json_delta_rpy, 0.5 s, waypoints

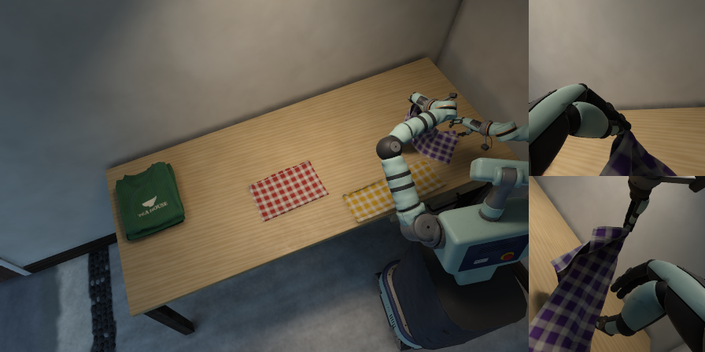R 522 -113 1022, 35 24 -91, 75 51 42, 38, tips 12 14 105, 18 65 105, 4 65 105. L 653 39 1111, 54 -20 -82, -66 -71 -26, 0, tips 10 -40 104, 18 -38 104, 3 -43 108. Base. Camera -332 757 2394, 51 -1 -86, -18 -98 -9

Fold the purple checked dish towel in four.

{"right": {"position": {"x": -0.2, "y": 8.4, "z": 1.7}, "rotation": {"roll": -5.1, "pitch": -2.2, "yaw": 0.9}, "grip": 0.44, "thumb": {"thumb_x": 0.0, "thumb_y": 2.5, "thumb_z": 0.0}, "middle": {"middle_x": 0.0, "middle_y": -1.0, "middle_z": 0.0}}, "left": {"position": {"x": 0.1, "y": -0.4, "z": 0.0}, "thumb": {"thumb_x": 7.1, "thumb_y": -29.1, "thumb_z": -16.3}, "index": {"index_x": -3.5, "index_y": 19.1, "index_z": -11.8}, "middle": {"middle_x": 1.6, "middle_y": 15.9, "middle_z": -9.5}}, "base": {"forward": -0.1, "left": 0.0, "turn_left": 0.0}}
